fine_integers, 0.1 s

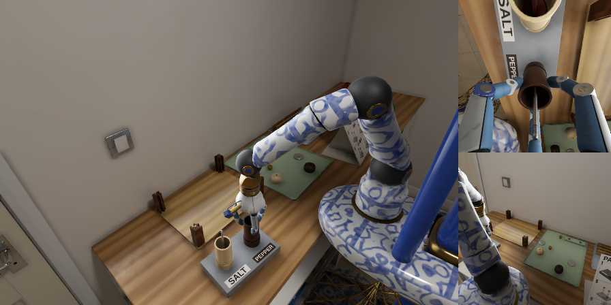R 332 350 127, 0 -1 -100, 81 -59 0, 46, tips 0 -30 146, 27 16 146, -27 16 146. Base. Camera -47 794 812, 59 -58 -56, -72 -69 -6
33242,35018,12699,27946,14187,-106,4570,0,-2973,14616,2690,1577,14579,-2735,1592,14594,0,0,0

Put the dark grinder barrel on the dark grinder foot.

33253,34987,12666,27956,14191,-107,3118,0,-1762,14231,1151,689,14014,-1067,698,13923,8,2,0
